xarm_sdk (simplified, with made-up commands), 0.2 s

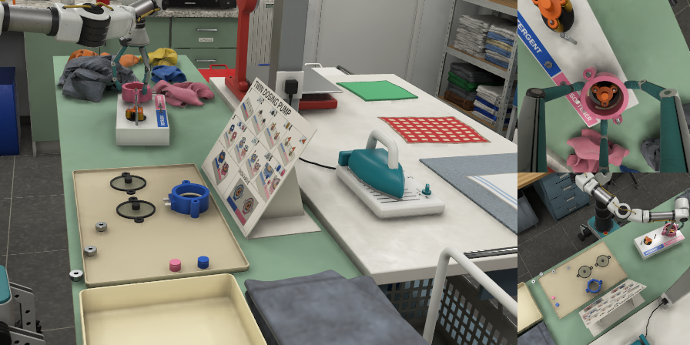R 611 139 109, 0 0 -100, -27 96 0, 88, tips 0 -48 199, 44 26 199, -45 26 200. Base. Camera 61 -1924 752, 41 82 -40, 91 -42 7
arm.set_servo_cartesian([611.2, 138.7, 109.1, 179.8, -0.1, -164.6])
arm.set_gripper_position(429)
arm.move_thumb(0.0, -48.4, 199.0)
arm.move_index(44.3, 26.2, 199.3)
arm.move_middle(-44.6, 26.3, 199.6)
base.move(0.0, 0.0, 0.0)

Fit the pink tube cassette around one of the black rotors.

arm.set_servo_cartesian([611.5, 138.8, 100.0, 179.8, 0.0, -164.6])
arm.set_gripper_position(358)
arm.move_thumb(0.0, -40.8, 198.6)
arm.move_index(32.4, 20.7, 198.3)
arm.move_middle(-32.8, 20.6, 198.6)
base.move(0.0, 0.1, 0.0)
